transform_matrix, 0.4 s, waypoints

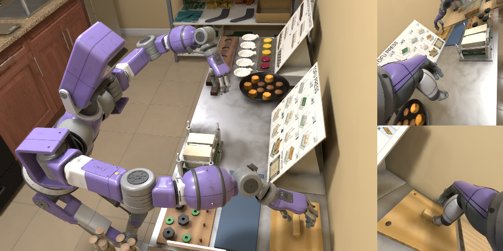R 812 -164 66, 27 0 -96, 96 2 27, 38, tips 15 20 124, 21 73 125, 4 74 125, -12 74 122. L 494 363 151, 1 -1 -100, -70 71 -1, 42, tips 15 -18 125, 23 -76 125, 6 -75 126, -10 -40 66. Base. Camera 705 -759 936, -24 72 -65, 97 23 -10
right matrix: -0.016 0.963 0.268 0.812 1.000 0.016 0.004 -0.164 0.000 0.268 -0.963 0.066; gripper: 0.038; thumb: 0.015 0.020 0.124; index: 0.021 0.073 0.125; middle: 0.004 0.074 0.125; ring: -0.012 0.074 0.122
left matrix: -0.710 -0.704 0.006 0.494 -0.704 0.710 -0.005 0.363 0.000 -0.008 -1.000 0.151; gripper: 0.042; thumb: 0.015 -0.018 0.125; index: 0.023 -0.076 0.125; middle: 0.006 -0.075 0.126; ring: -0.010 -0.040 0.066
base: 0.000 0.000 0.000

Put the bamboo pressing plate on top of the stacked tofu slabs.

right matrix: -0.015 0.962 0.274 0.812 1.000 0.014 0.006 -0.163 0.002 0.274 -0.962 0.046; ring: -0.012 0.075 0.122
left matrix: -0.710 -0.704 0.006 0.494 -0.704 0.710 -0.006 0.363 0.000 -0.008 -1.000 0.151; gripper: 0.043; index: 0.023 -0.075 0.125; ring: -0.010 -0.040 0.065
